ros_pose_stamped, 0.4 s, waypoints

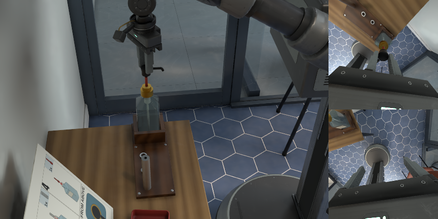R 328 -205 393, 0 0 -100, 0 -100 0, 110. L 535 28 270, -1 0 -100, 50 -86 0, 28. Base. Camera 513 1070 964, -2 -77 -63, -100 4 -2
right_pose: {position: {x: 0.3280, y: -0.2049, z: 0.3930}, orientation: {x: -1.000, y: 0.000, z: -0.001, w: 0.002}}
right_gripper: {position: 0.1100}
left_pose: {position: {x: 0.5347, y: 0.0275, z: 0.2703}, orientation: {x: 0.965, y: 0.261, z: -0.004, w: 0.000}}
left_gripper: {position: 0.0284}
base: {forward: 0.0000, left: 0.0000, turn_left: 0.000}

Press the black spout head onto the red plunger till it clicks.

right_pose: {position: {x: 0.3281, y: -0.2048, z: 0.3930}, orientation: {x: -1.000, y: 0.000, z: -0.001, w: 0.001}}
left_pose: {position: {x: 0.5352, y: 0.0272, z: 0.2586}, orientation: {x: 0.966, y: 0.260, z: -0.005, w: 0.000}}
left_gripper: {position: 0.0195}
base: {forward: -0.0001, left: 0.0000, turn_left: 0.000}
